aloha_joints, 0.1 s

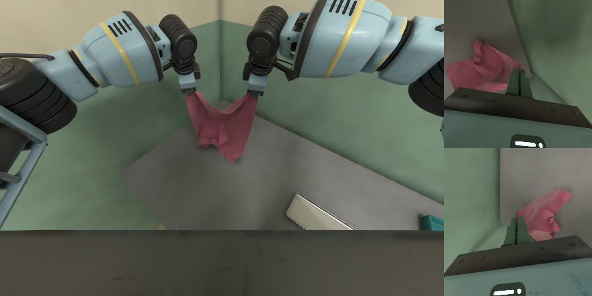R joints 125 21 -101 82 81 -80 -13, 622 -115 286, 41 -9 -91, -88 24 -42, 2. L joints 115 18 -89 69 72 -83 -25, 671 123 266, 41 8 -91, 88 22 42, 2. Torso joints 461. Base. Head 0 52. Camera 155 0 572, 62 0 -78, 0 -100 0
[2.004, 0.312, -1.553, 1.201, 1.250, -1.441, -0.430, 0.02, 2.186, 0.371, -1.756, 1.434, 1.415, -1.398, -0.230, 0.02, 0.461, 0.000, 0.000, 0.000, 0.000, 0.901]

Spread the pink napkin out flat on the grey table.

[2.054, 0.343, -1.531, 1.177, 1.243, -1.396, -0.588, 0.05, 2.204, 0.369, -1.742, 1.305, 1.400, -1.327, -0.458, 0.00, 0.461, 0.000, 0.000, 0.000, -0.002, 0.901]
